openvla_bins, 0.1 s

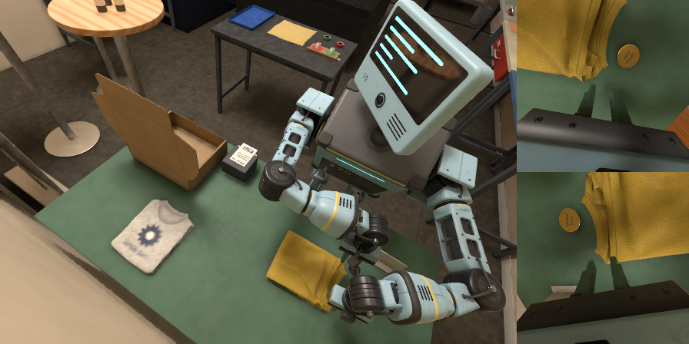R 310 308 830, -9 70 71, -88 -39 27, 26. L 252 424 741, -3 63 78, 90 36 -26, 26. Base. Camera 900, 10 -58 -81

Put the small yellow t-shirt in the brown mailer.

116 119 124 131 123 125 61 124 125 123 130 120 122 61 128 128 128
